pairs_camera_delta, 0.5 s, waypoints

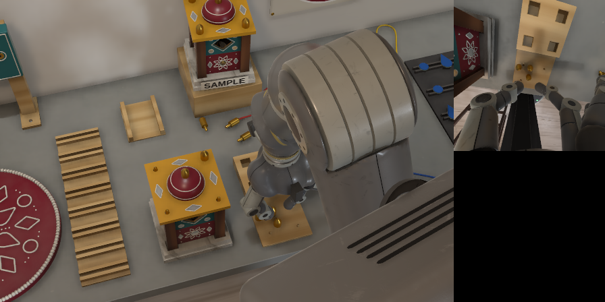R 95 101 1194, 4 56 83, 91 -37 20, 21, tips 0 -23 176, 30 124 157, 0 21 178, -30 124 157. Base. Camera 1931, 1 -57 -82

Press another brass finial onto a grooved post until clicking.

position x=+2 y=+10 z=+10 rotation rx=+0.1 ry=-3.1 rz=-4.5 grip=-1 thumb thumb_x=+0 thumb_y=+1 thumb_z=+0 index index_x=+0 index_y=+0 index_z=+0 middle middle_x=+0 middle_y=-1 middle_z=+0 ring ring_x=+0 ring_y=+0 ring_z=+0 | base forward=+0 left=+0 turn_left=+0.0
